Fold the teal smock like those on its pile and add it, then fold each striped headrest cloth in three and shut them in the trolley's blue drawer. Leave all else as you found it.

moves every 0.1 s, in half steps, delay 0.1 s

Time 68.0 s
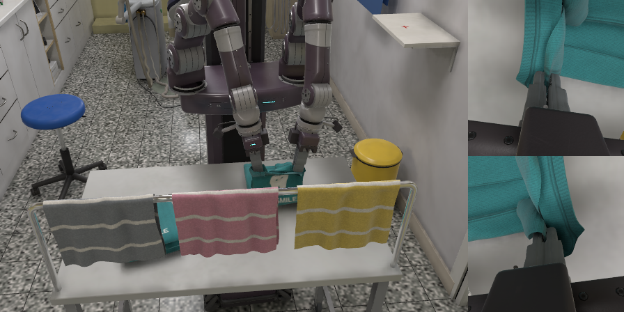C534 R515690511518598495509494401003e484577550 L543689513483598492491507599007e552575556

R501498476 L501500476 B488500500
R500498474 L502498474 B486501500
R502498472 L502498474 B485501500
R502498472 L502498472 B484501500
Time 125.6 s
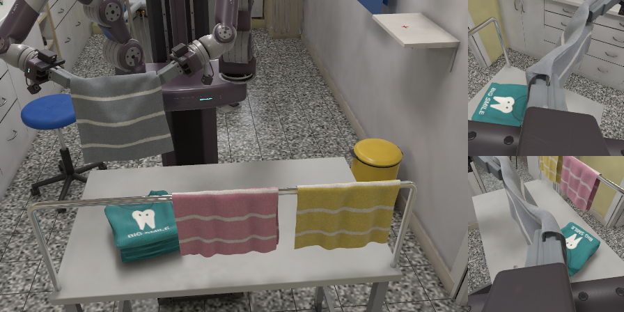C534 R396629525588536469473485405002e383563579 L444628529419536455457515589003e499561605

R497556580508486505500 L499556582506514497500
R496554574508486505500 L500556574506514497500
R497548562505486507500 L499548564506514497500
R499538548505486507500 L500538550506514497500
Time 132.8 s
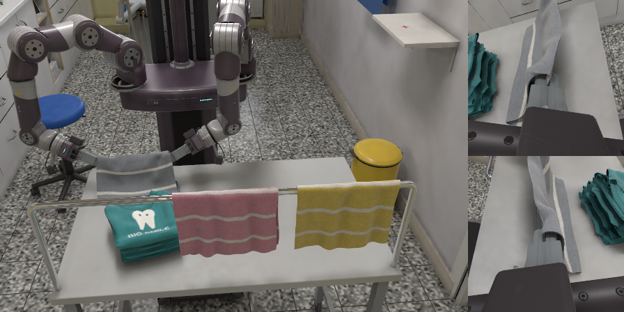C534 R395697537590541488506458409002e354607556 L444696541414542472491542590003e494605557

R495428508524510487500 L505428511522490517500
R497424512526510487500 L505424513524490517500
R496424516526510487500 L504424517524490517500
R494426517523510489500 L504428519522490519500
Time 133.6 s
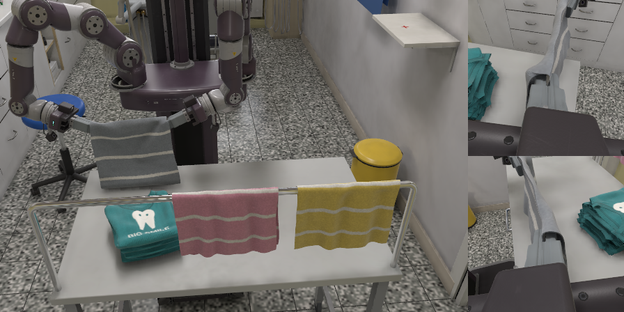C534 R394669542594532487491486401002e359587566 L443669547410533471474515595003e497582571

R496444518511502495500 L504446519511498507500
R496456514511504495500 L504456517511498507500
R497474508 L505474509507498507500
R498490504
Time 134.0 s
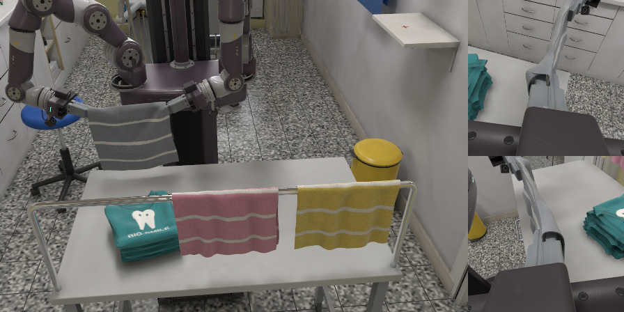C534 R394661545594530488489493401002e362581570 L443660549409531471472507596003e497575577

hold
hold
hold
L506498505
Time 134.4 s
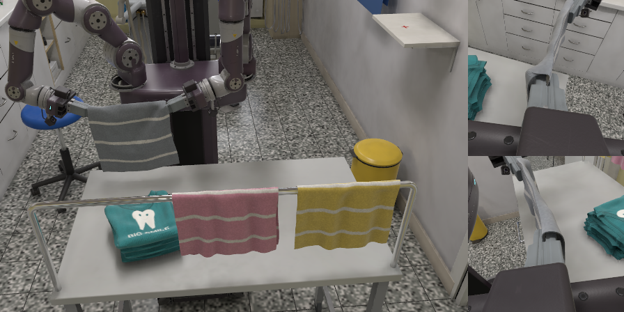C534 R394660545595530488489493401002e362581570 L443660549409530471472506596003e498575577

hold
hold
hold
hold
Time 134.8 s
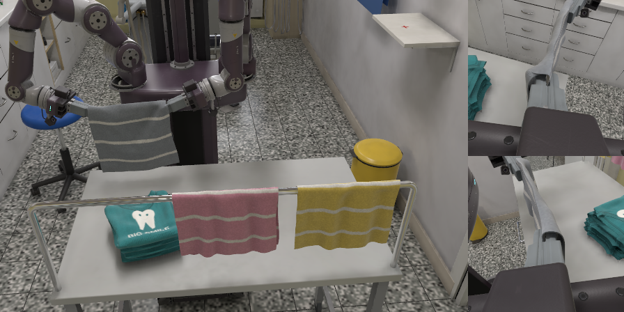C534 R394660545595530488489493401002e362581570 L443660549409530471472506596003e497575577

hold
hold
hold
hold
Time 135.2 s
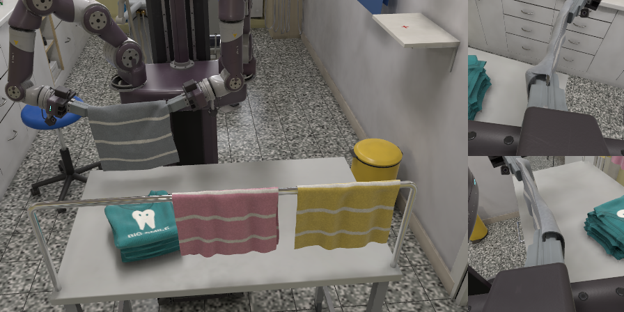C534 R394660545595530488489493401002e362581570 L443660549409530471472506596003e497575577

hold
hold
hold
hold
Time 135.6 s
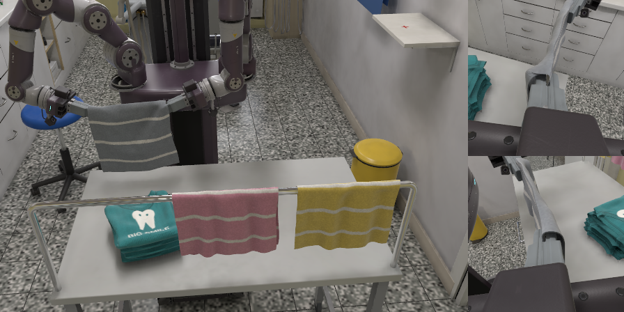C534 R394660545595530488489493401002e362581570 L443660549409530471472506596003e497575577

hold
hold
hold
hold
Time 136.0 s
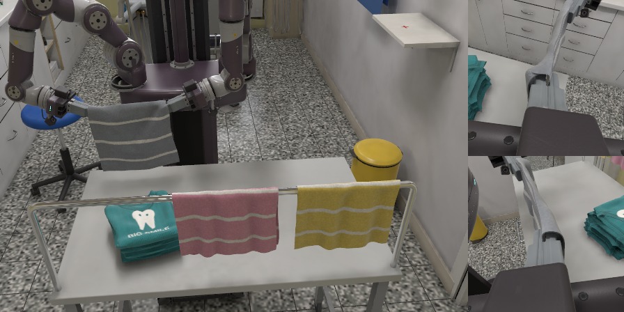C534 R394660545595530488489493401002e362581570 L443660549409530471472506596003e497575577

hold
hold
hold
hold
R498512498 L506514499
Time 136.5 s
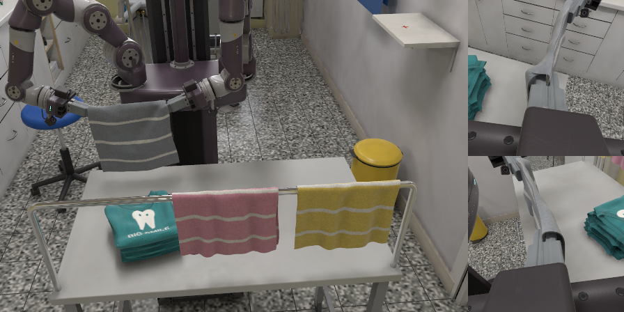C534 R394660545595530488489493401002e362581570 L443660549409530471472506596003e497575577

R498530496 L506530497
R497542494 L507542495
R497544492 L505546492
R500542486 L506542487
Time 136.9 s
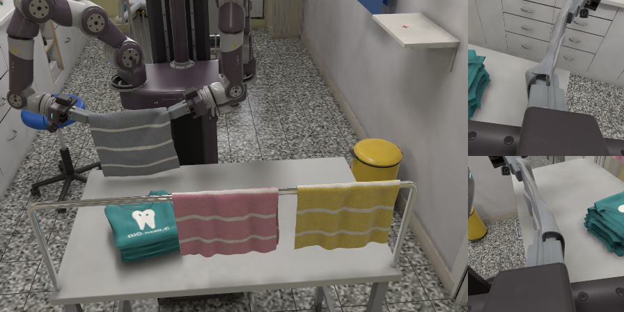C534 R394668544595530488490493401002e359587566 L443668548409530472472506596003e497583569

R500538480 L508538483
R501534472 L509536475
R500534466 L510534467
R500534462 L510534463
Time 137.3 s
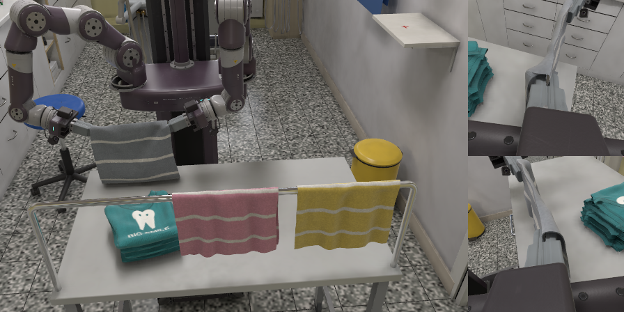C534 R395676538595530488490494401002e357594560 L444676542409530472472506596003e497591562

R500534460 L508536461
R501538456 L509538457500498498500
R501542452500502502500 L509540455
R502544448 L512544451
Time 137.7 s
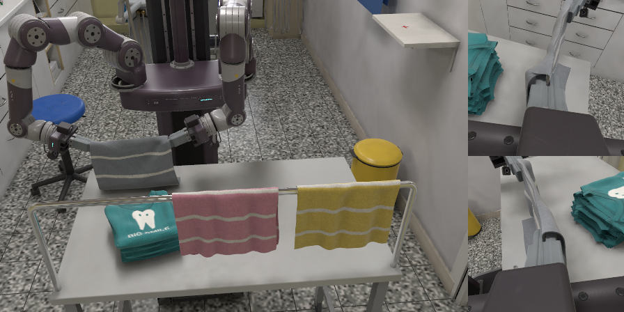C534 R396686527595530489490494401002e357603553 L444685531409530472472506596003e498599556

R502542448500502504500 L512544451500498498500
R501538454 L511538455
R500530464 L510530465500498496500
R498516480 L508518481
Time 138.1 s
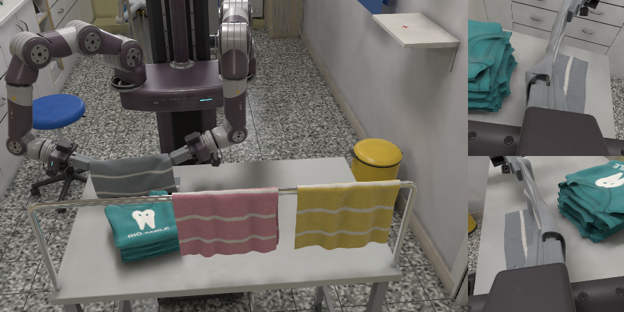C534 R397693519594531489490494401002e359612547 L445693523409531472472506596003e499607550

hold
R498498502500502502500
hold
hold
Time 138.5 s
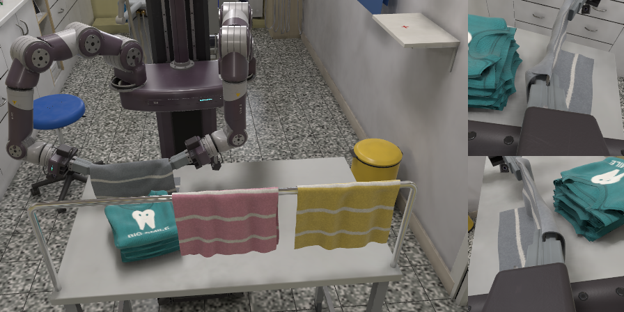C534 R397694518594531488489494401002e359613546 L446694522410532471472506596003e499608550

hold
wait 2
R495510506 L505510507
R497522512 L505522513498500500500
R496520516498500504500 L504520519496500498500
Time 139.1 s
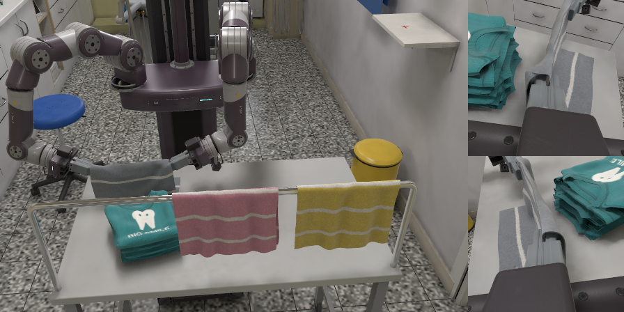C534 R397697519594531488490494401002e358615546 L445696523410532471472507596003e499610549

R496512520493500507500 L503514525494502495500
R495510528493498507500 L503510528495502493500
R494510532491498507500 L502510532493502493500
R494512536487496509500 L502514538489504491500
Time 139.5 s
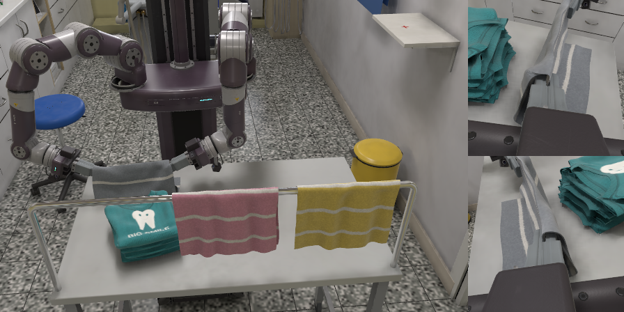C534 R396700524593534487491488401002e357615548 L445699528411534471474512596003e497611550

R494516540483494510500 L503518543485506488500
R493520542481492512500 L503520543483508486500
R494522538481492512500 L501522540481508486500
R494522532483492512500 L502524532483508486500
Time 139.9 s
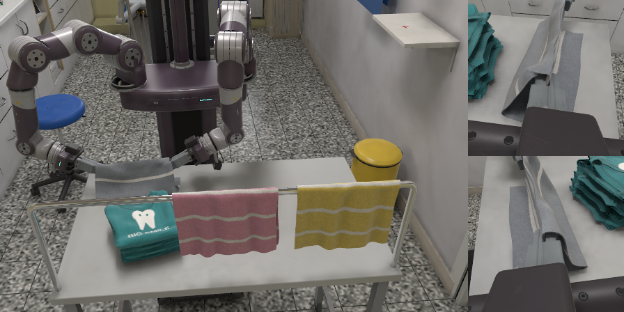C534 R395704532591538487497475403002e354615552 L444704536412539471480526595003e495613552

R495522524482492514500 L505522527486508484500
R496522518482494514500 L504520521486508484500
R496520516484494514500 L504520519486506484500
R494518513487494513500 L504520517487506487500
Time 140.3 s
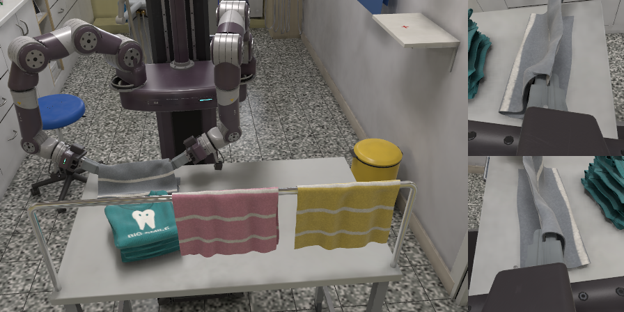C534 R395710536588545487506462408002e353616553 L444709541416545471489538592003e493614553

R495518511487494513500 L504520515489506487500
R495516509487494513500 L505518511489508487500
R495512508487494511500 L507514509489506489500
R496506504491496507500 L507508507493504493500
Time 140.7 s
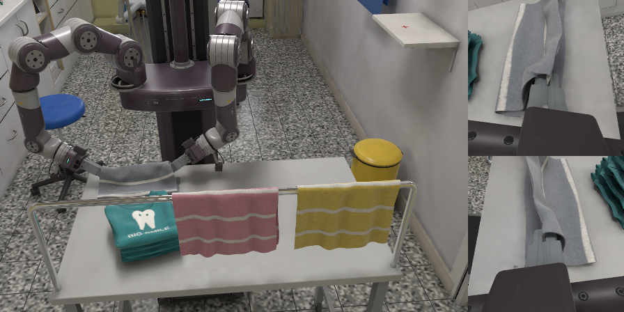C534 R395713538586549487512455412002e353616554 L444713542418549472497545589003e491616553

L506502505
hold
R496498500
R496500500498500504500 L506500505498500498500
R496500504485494504500 L505500507487506494500
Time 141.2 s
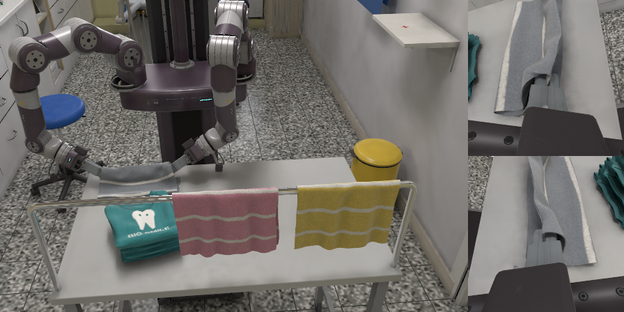C534 R395714538586550487514453413002e353616554 L444713542418550472499547588003e491616554

R495502506473486507500 L505502509477514491500
R495504508469482507500 L505504511471518489500
R495504508469482507500 L505506513469518488500
R495504509469484509500 L505504511469518488500
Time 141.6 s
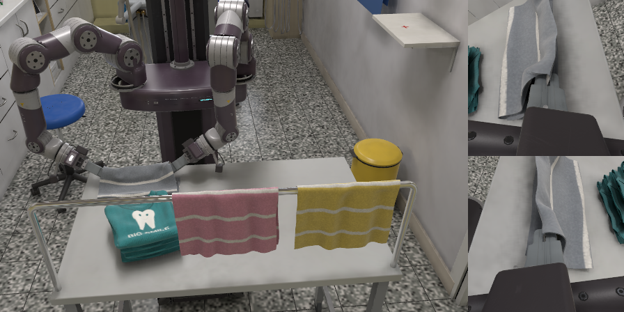C534 R395715540586550487526436428002e353618555 L443714544418550472513564576003e491617555

R495502508469484507500 L505504509473516491500
R495500506481490504500 L505502507483510494500
hold
R496498500498500504500
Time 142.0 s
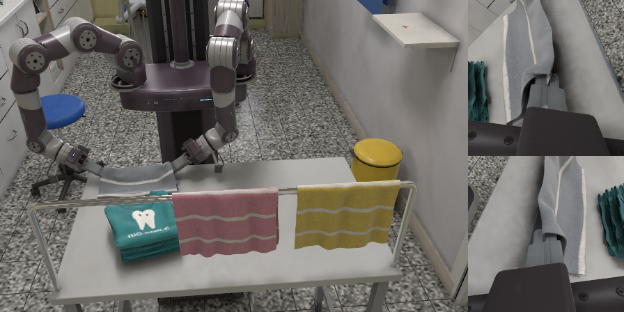C534 R395715541586550487531429437002e352618555 L443715545418550472520571568003e491618556

hold
hold
hold
R498496498500500502516 L504494500500500498515
R500492496 L504492496
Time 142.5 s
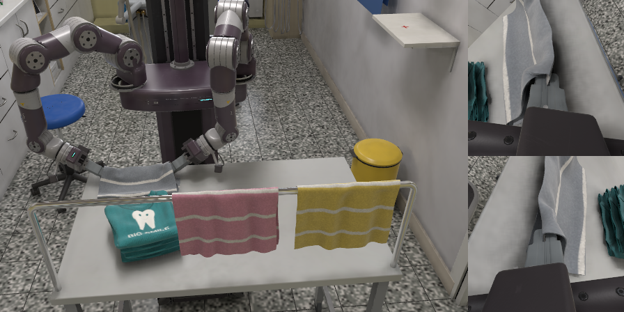C534 R395715541586550487532429437004e352617555 L443715545418550472520571568003e491617556

R502492498
L502496500
R494496501 L508496503
R485496504 L515496506
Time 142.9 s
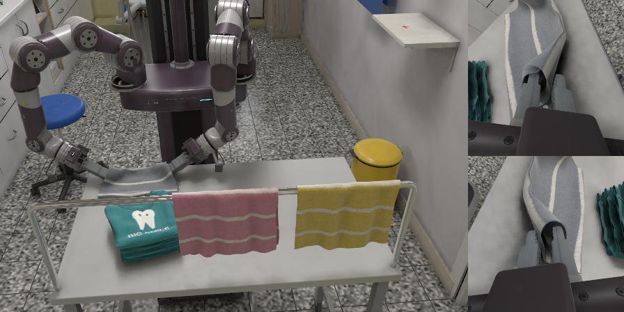C534 R394714540585551487532429437018e353616555 L444713544418551472521570568018e491616556

R475496505 L525496509
R467494504 L535494510
R463492504 L539492510
R462490502500500500506 L541490509500500502506
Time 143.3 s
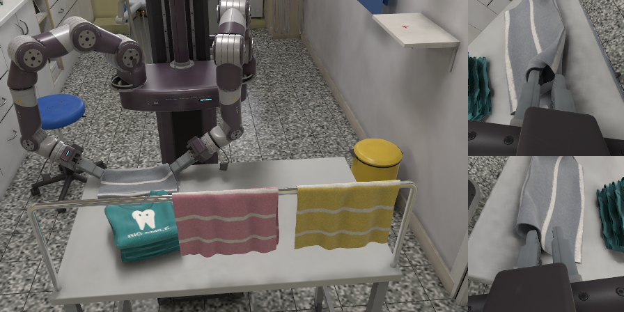C534 R388713540585551487532429437018e350616558 L450713546419551472521571568018e499615556

R460476500 L542478507
R464466500 L540466504
R478474500 L526474503
R494488501
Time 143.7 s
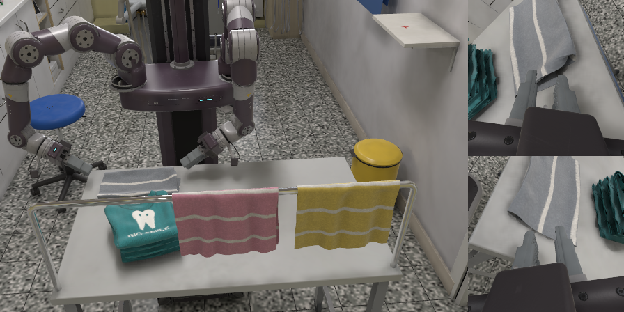C534 R380708540585551487532430437024e348613561 L459708547418550472520571568024e507610557

L500498500
hold
L502498502
R502498502
